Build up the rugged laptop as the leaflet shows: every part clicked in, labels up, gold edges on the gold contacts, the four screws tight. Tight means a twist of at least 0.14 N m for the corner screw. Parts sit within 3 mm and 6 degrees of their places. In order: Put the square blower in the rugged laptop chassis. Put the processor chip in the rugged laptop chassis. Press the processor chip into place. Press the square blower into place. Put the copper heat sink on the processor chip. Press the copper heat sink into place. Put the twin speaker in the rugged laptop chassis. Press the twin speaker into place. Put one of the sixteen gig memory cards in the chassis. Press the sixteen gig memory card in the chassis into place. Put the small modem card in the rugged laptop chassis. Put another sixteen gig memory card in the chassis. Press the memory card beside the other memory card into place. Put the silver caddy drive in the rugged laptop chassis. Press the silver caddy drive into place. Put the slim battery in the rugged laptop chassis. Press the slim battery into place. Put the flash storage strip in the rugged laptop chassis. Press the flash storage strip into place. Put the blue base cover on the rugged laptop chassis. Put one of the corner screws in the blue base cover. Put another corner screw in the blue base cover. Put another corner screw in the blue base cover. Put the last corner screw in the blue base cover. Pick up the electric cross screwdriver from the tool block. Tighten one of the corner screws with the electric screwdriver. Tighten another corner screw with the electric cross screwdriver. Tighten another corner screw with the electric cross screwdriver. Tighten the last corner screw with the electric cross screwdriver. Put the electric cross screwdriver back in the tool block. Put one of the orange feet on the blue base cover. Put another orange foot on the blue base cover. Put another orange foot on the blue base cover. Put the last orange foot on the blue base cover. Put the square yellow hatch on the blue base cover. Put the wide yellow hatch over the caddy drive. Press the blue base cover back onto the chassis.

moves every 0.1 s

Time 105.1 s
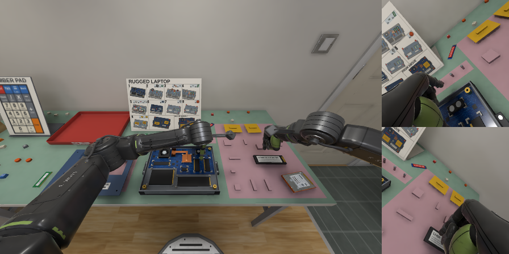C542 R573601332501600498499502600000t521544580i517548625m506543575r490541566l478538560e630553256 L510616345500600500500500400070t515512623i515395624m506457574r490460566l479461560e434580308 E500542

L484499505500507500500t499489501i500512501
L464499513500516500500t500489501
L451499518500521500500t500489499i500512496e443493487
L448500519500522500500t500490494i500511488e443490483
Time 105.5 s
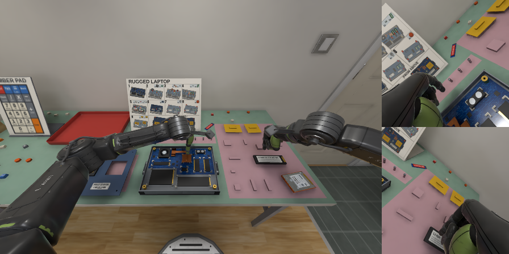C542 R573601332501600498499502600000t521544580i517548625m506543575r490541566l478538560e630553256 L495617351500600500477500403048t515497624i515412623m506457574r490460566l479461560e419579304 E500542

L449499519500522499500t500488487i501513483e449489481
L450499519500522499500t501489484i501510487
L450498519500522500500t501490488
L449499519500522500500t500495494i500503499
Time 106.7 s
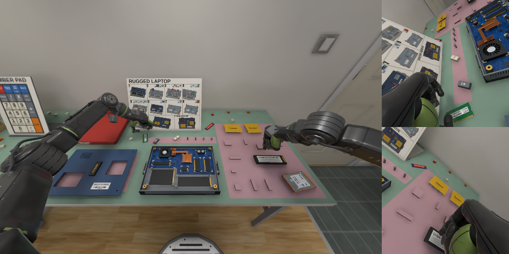C542 R574601332501600498499502600000t521544580i517548625m506543575r490541566l478538560e631553256 L434621375501600500406500466022t516480606i517428607m506457574r490460566l478461560e399572295 E500542

L488523503501513501500
L496510501501505501500
hold
hold
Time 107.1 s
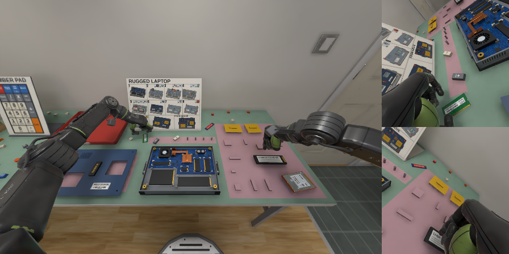C542 R573601332501600498499502600000t521544580i517548625m506543575r490541566l478538560e630553256 L432625376500600500404500473023t517480606i517427607m506457575r490460566l478461560e404573299 E500542

L500510499
L501521499
L502523498
L501517499
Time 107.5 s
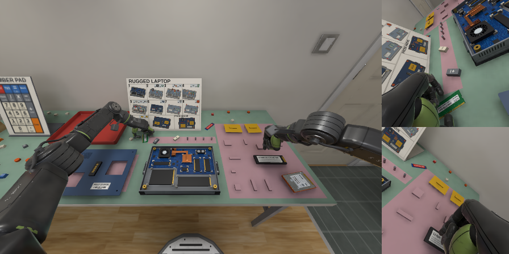C542 R573601332501600498499502600000t521544580i517548625m506543575r490541566l478538560e630553256 L433633376500600500404500473023t517480606i517427607m506457575r490460566l478461560e406576299 E500542

L500508499
hold
hold
L499501499500500499500
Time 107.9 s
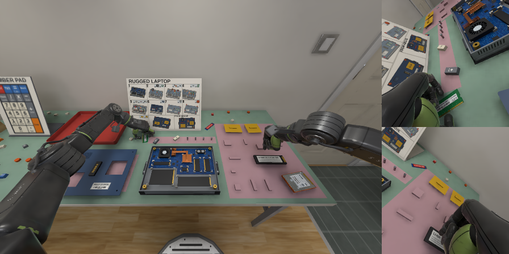C542 R573601332501600498499502600000t521544580i517548625m506543575r490541566l478538560e630553256 L433634376500600500404500473023t517480606i517427607m506457575r490460566l478461560e407577299 E500542

L499501499500500498500
Li500500501
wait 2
Lt500495500i500505500
hold
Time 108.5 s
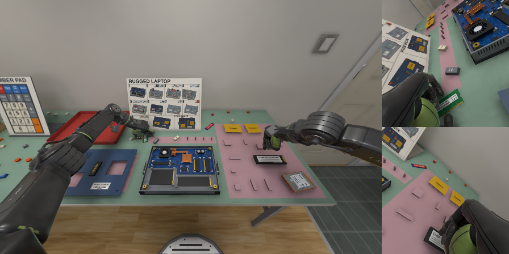C542 R573601332501600498499502600000t521544580i517548625m506543575r490541566l478538560e630553256 L433634376502600500404502473022t517479606i517428607m506457575r490460566l478461560e407577299 E500542

hold
L499502499t500497500i500504500
Li500504500
L500501499t500502501i501504501
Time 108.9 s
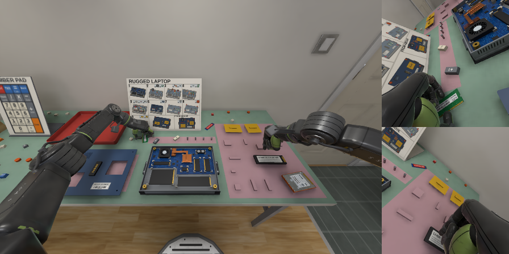C542 R573601332501600498499502600000t521544580i517548625m506543575r490541566l478538560e630553256 L432635376501600500404501473015t517475606i517433607m506457575r490460566l478461560e407577299 E500542

Li501504501
Lt500503500i501504500
Li500505500
L499502498t500497499i500501499m500500499r500500499l501500499
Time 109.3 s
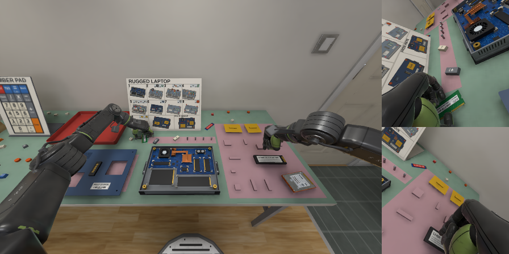C542 R573601332501600498499502600000t521544580i517548625m506543575r490541566l478538560e630553256 L433635376501600500404502473016t517478606i518437607m506457575r490460566l478461560e407577299 E500542

Lt500494499i500502499m500500497r500500497l501500497
hold
Lm500500497r500500497l501500497
Lt500498499m500500497r500500497l500500497
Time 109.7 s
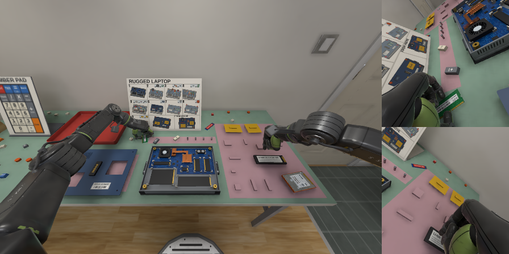C542 R573601332501600498499502600000t521544580i517548625m506543575r490541566l478538560e631553256 L432635376501600501404502473014t517474607i518435608m506456571r490460563l479461557e407577299 E500542

hold
Lm500500497r500500497l500500498
hold
L500499499m500500497r500499498l500499498
L500500499
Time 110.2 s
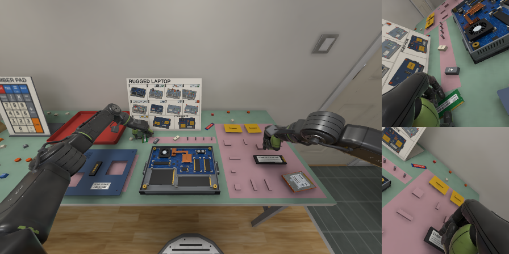C542 R573601332501600498499502600000t521544580i517548625m506543575r490541566l478538560e630553256 L432634376501600500404501473014t517475607i518435608m506456567r490460559l479460554e407577299 E500542

hold
L499499499m500499498r500499499l500499499
L499498500
L499495500
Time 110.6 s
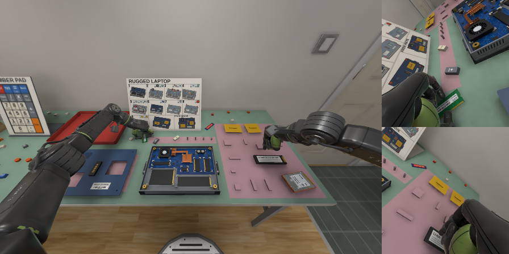C542 R573601332501600498499502600000t521544580i517548625m506543575r490541566l478538560e630553256 L432634376501600500404501473014t517474607i517435608m506456565r490459558l478459552e407577299 E500542

L500489499501501500500i501505498r499499499
L500481498
L506474494500502500500
L518470487500504500500
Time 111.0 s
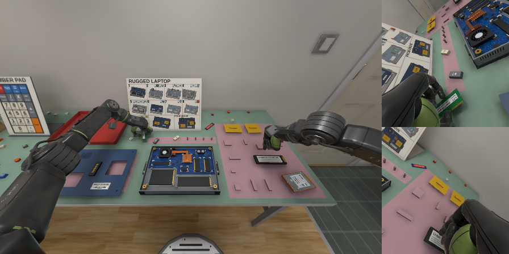C542 R573601332501600498499502600000t521544580i517548625m506543575r490541566l478538560e631553256 L433627375501600501403501475014t517474607i518435608m506455564r490458557l478459552e404575298 E500542

L531475480500505500500
L540487474500504500500
L544497471499504500500e492505492
L545500470499504499500e495504495
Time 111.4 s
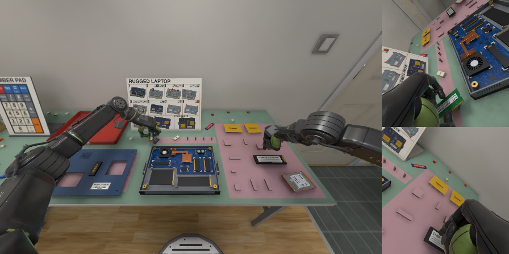C542 R573601332501600498499502600000t521544580i517548625m506543575r490541566l478538560e630553256 L449621365501600501402501481014t517474607i518435608m506455564r490458557l478459552e398576294 E500542

L546499470500504499500
L545499470500504500500
L545499470500504500500
L545499471500504500500
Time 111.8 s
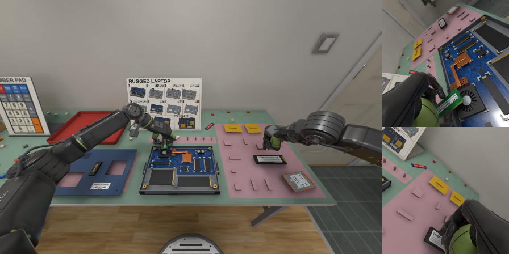C542 R573601332501600498499502600000t521544580i517548625m506543575r490541566l478538560e630553256 L469621353501600501401501487014t517474607i518435608m506455564r490458557l478459552e399578293 E500542

L546499471500505500500
L545499471500505500500
L545499470500504499500e516502509
L545499470500504499500
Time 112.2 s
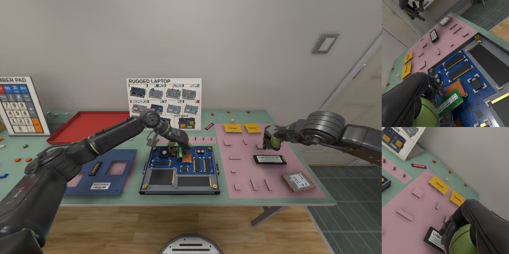C542 R573601332501600498499502600000t521544580i517548625m506543575r490541566l478538560e630553256 L489621340500600501400500494014t517474607i518435608m506455564r490458557l478459552e405580297 E500542

L542502472500504500500
L538508475500504500500
L527509481
L512504491
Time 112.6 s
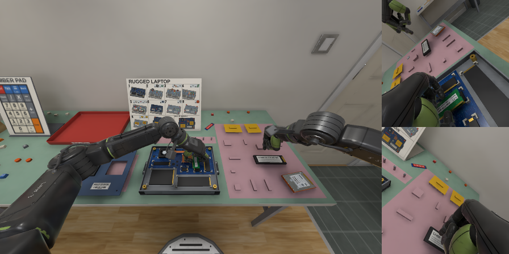C542 R573601332501600498499502600000t521544580i517548625m506543575r490541566l478538560e630553256 L506624330500600501400500499014t517474607i518435608m506455564r490458557l478459552e414583300 E500542

hold
hold
hold
L500502500500504500500
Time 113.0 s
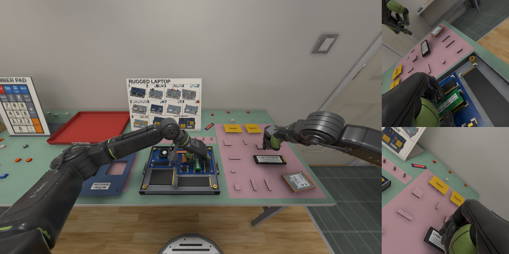C542 R573601332501600498499502600000t521544580i517548625m506543575r490541566l478538560e630553256 L506624330500600501400500499014t518474607i518435608m506455564r490458557l478459552e414583300 E500542

L501505500500508499500
hold
L499500500
hold
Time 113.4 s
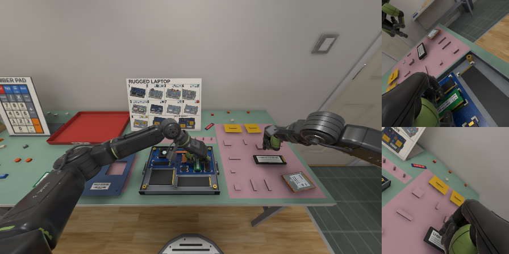C542 R573601332501600498499502600000t521544580i517548625m506543575r490541566l478538560e630553256 L507626330501600500400501506014t518474607i518435608m506455564r490458557l478459552e415584301 E500542

hold
hold
L499501499
L499504499
L499505499
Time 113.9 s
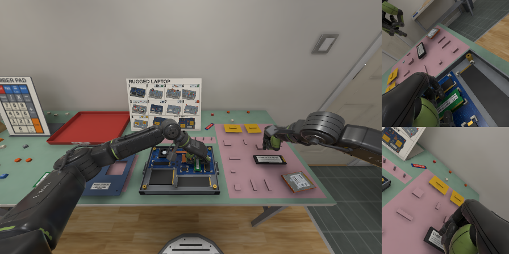C542 R573601332501600498499502600000t521544580i517548625m506543575r490541566l478538560e630553256 L507627330501600500400501506014t518474607i518435608m506455564r490458557l478459552e415585300 E500542

L499505499
L499505499
L499505499
hold
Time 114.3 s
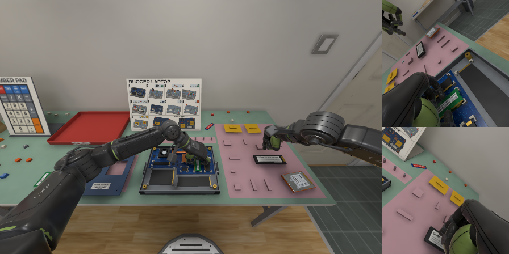C542 R573601332501600498499502600000t521544580i517548625m506543575r490541566l478538560e630553256 L507628330501600501400501506014t518474606i518435608m506455564r490458557l478459552e416585301 E500542

hold
L499500500i500503499
L499501500500501500500t500500501i500501500
L499500500t500502500i500498500
L498498499500500500500t499505501i499495500
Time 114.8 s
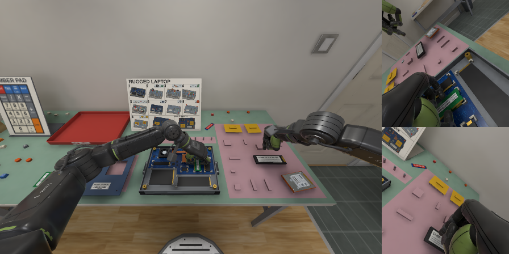C542 R573601332501600498499502600000t521544580i517548625m506543575r490541566l478538560e630553256 L507628330501600501400501507014t519474606i518434608m506455564r490458557l478459552e416585300 E500542

L498495499t498507500i499491499m500501502r500500502l500500502
L498490499t498507500i499494499m500501505r500500503l500501504
L495483498t498505500i500497500m500501507r500500504
L493479497t499499500m500500506r500499503l500500503
